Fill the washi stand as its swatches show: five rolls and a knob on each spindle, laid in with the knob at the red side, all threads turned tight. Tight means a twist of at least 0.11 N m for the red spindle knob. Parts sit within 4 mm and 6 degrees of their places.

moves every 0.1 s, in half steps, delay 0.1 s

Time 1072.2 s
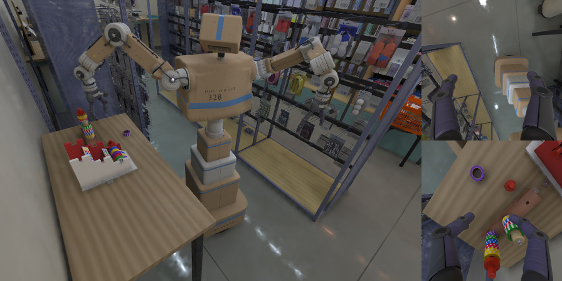C537 R354656503510599499482501402065t500459646i500541646e398552505 L625635462500600500410500457126t500575646i500426647e623561516

R524516503499460498500
R524514506500462497500
R524514506500462497500
R524516506500462497500
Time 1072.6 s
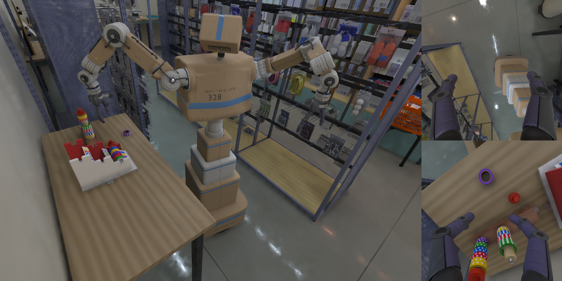C537 R359660504512599502510501400065t500459646i500541646e398552502 L625635462500600500410500457126t500575646i500426647e623561516

R524516506500462497500
R522516508500462497500
R522516508499462498500
R523516509500460500500
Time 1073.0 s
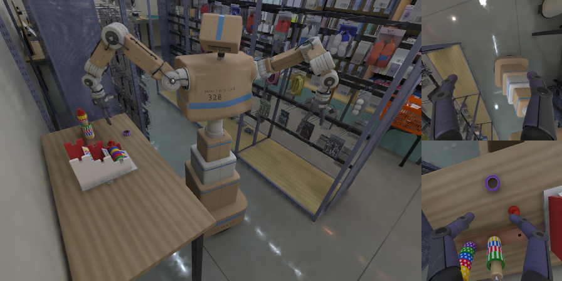C537 R363664504512599505537500407065t500459646i500541646e398552499 L625635462500600500410500457126t500575646i500426647e623561516

R523514509502460499500
R525514508502462499500
R523516509502462499500e498504470
R523516509502462499500
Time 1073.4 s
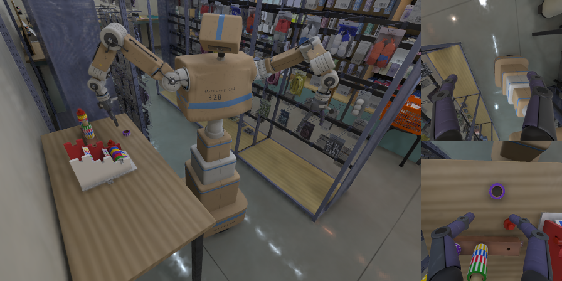C537 R368668506511599509562500422065t500459646i500541646e398552494 L625635462500600500410500457126t500575646i500426647e623561516

R523516509502462499500
R523516509500462497500
R523514512502462499500
R523514512502462499500
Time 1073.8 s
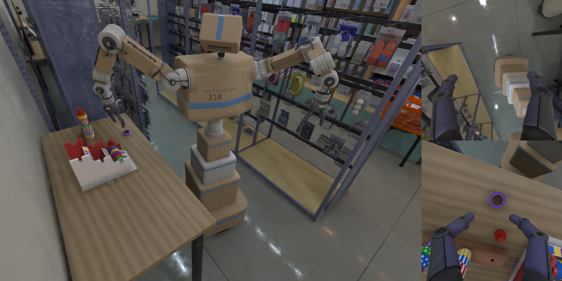C537 R373672507509599513582500443065t500459646i500541646e397554489 L625635462500600500410500457126t500575646i500426647e623561516

R523516512502462499500
R523518512502462499500
R519518510500468500500
R515522508500478500500
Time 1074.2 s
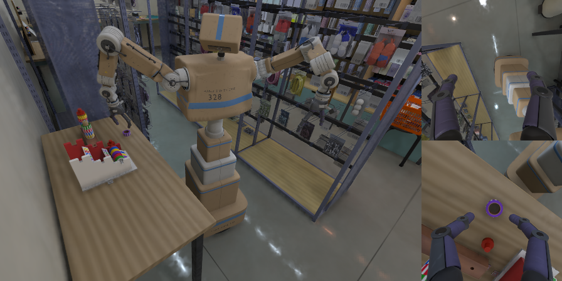C537 R378676509506598517594500467065t500459646i500541646e397555486 L625635462500600500410500457126t500575646i500426647e623561516

R511520507500486500500
R504512505
hold
hold
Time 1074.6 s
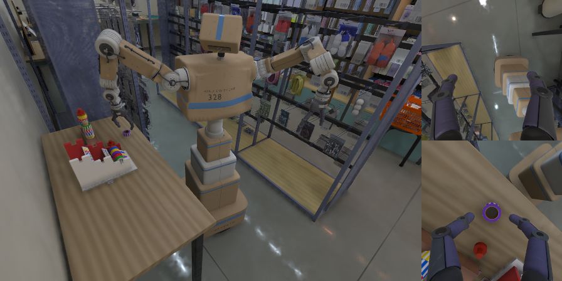C537 R379680510504598517597500475065t500459646i500541646e395558485 L625635462500600500410500457126t500575646i500426647e623561516

hold
R503510503t500504500i500495500
R503524503
R503536503t500505500i500495500
R501540504500498500500t500505500i500495500
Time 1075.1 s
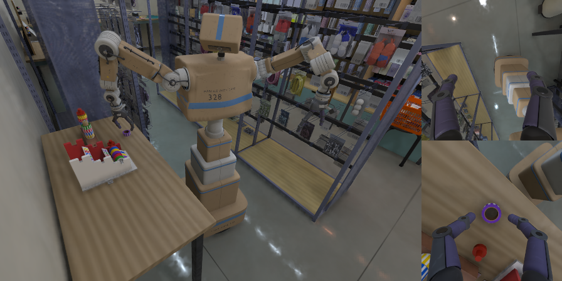C537 R379682510504598517597500475059t500462646i500537646e393560485 L625635462500600500410500457126t500575646i500426647e623561516

R500532503t500505500i500495500
R501520502t500505500i500495500
R503508503t500505500i500495500
Rt500505500i500495500
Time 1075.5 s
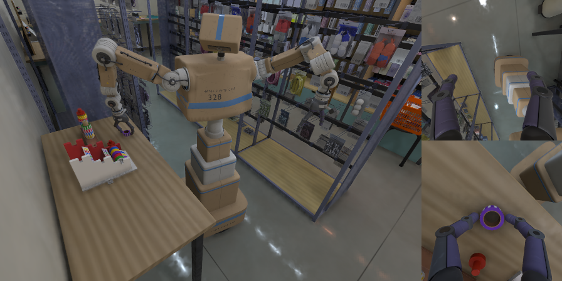C537 R379689510504598517597500476047t500468646i500532647e389567484 L625635462500600500410500457126t500575646i500426647e623561516

Rt500505500i500495500
Rt500501500i500499500
R498496501t500504499i500494499
R494480500t500508498i500487497
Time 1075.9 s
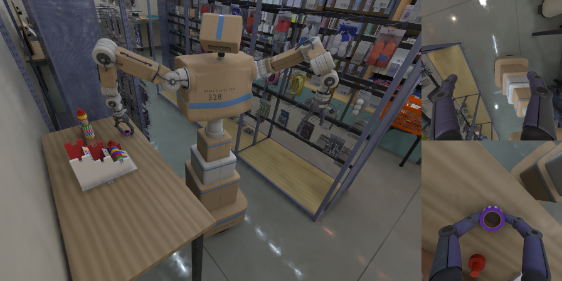C537 R379690510504598517597500476041t500472646i500529647e389567484 L625635462500600500410500457126t500575646i500426647e623561516

R488460495500498500500t500512496i500483495
R470438489500494500500
R452424480500492500500t500512497i500483496
R438420473500490500500i500483495
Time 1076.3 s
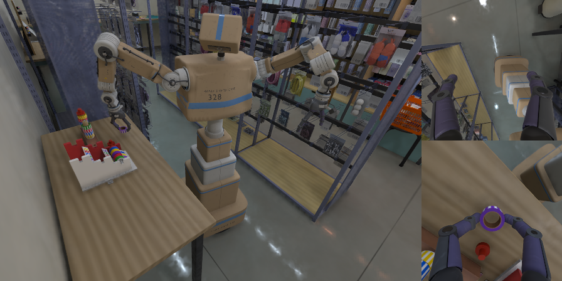C537 R375680508504598517598500479038t500473646i500528646e393561484 L625635462500600500410500457126t500575646i500426647e623561516

R429420468500488500500
R428422467500488500500
R426420468500488500500
R426420468498486501500
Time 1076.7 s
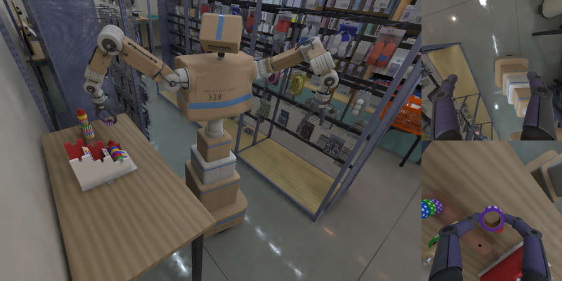C537 R360664501502598518599500487038t500473646i500528646e399553483 L625635462500600500410500457126t500575646i500426647e623561516

R425424467498486501500
R421440465500486500500
R422462466500486500500
R438484473498490501500
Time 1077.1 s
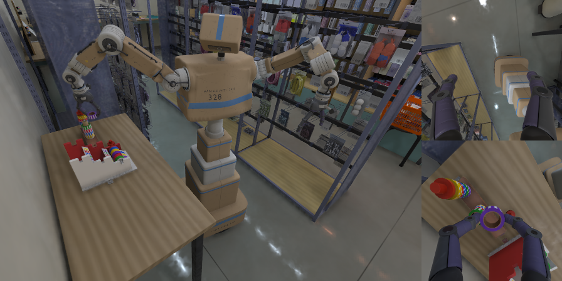C537 R343650494500598518600500497038t500473646i500528646e400553482 L625635462500600500410500457126t500575646i500426647e623561516

R459500482498492501500
R479504494
R492502499
hold
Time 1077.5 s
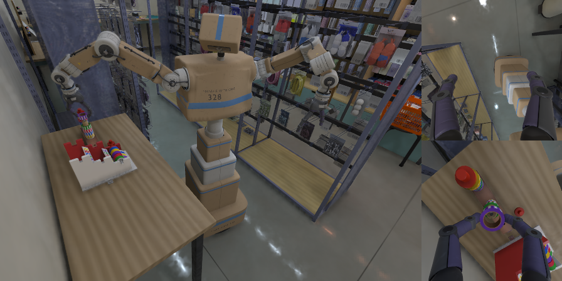C537 R335650490500598518600500502038t500473646i500528646e395559482 L625635462500600500410500457126t500575646i500426647e623561516

hold
hold
R500510503
R498522504499500498500
R498528504
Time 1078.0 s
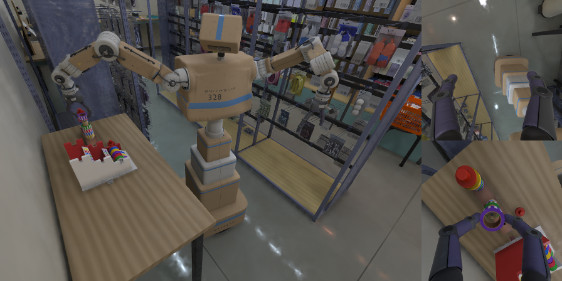C537 R335651490499598518600500502038t500473646i500528646e394560482 L625635462500600500410500457126t500575646i500426647e623561516

R500532503
R500534503
R503534503
R503520503
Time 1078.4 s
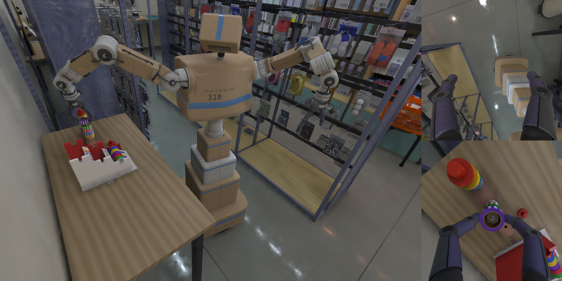C537 R335658490500598517600500502038t500473646i500528646e392564482 L625635462500600500410500457126t500575646i500426647e623561516

hold
R500498503
hold
hold
Rt500509498i500487497
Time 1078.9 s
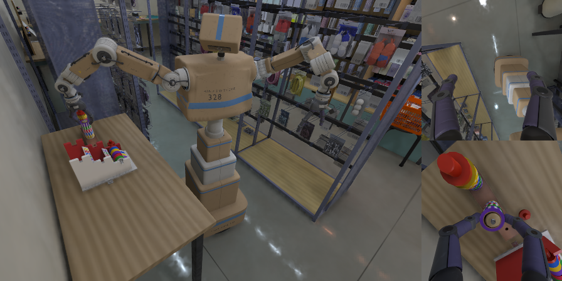C537 R335661490500598518600500502038t500474646i500528646e391565482 L625635462500600500410500457126t500575646i500426647e623561516

R501496502t500503499i500496499
R501494502t500499500i500501500
R501490504t500497500i500503500
R503476503t500495500i500504500
R510460502498500501500t500491500i500507500
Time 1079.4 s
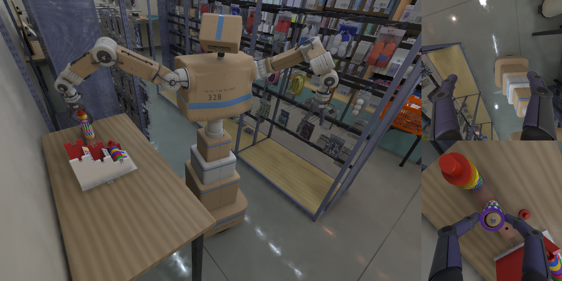C537 R335660490500598518600500502043t500471646i500531646e391565482 L625635462500600500409500457126t500575646i500426647e623561516

R530450498494500500500t500494500i500505500
R555448493490500501500
R576472491487500500500
R588502489486500499500
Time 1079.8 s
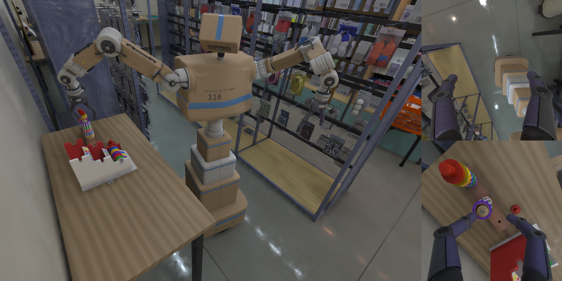C537 R342651489499599513600501502055t500464646i500536646e397556483 L625635462500600500410500457126t500575646i500426647e623561516

R583538490486500496500e521478503
R570562490487500498500
R559574492489500499500
R549570496492500499500
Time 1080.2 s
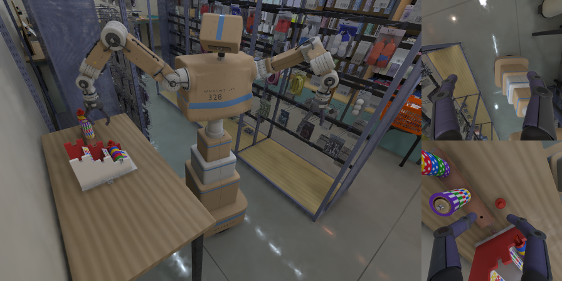C537 R359660486499600504600501502055t500464646i500536646e403549484 L625635462500600500410500457126t500575646i500426647e623561516

R534556497494500500500
R520536499
R510516502
R504506505499500498500
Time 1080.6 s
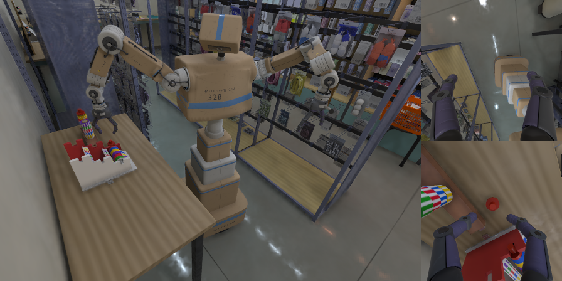C537 R365671484500600500600500502055t500464646i500536646e399553484 L625635462500600500410500457126t500575646i500426647e623561516

hold
R500498503
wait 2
R501504502t500505500i500495500
R501510502
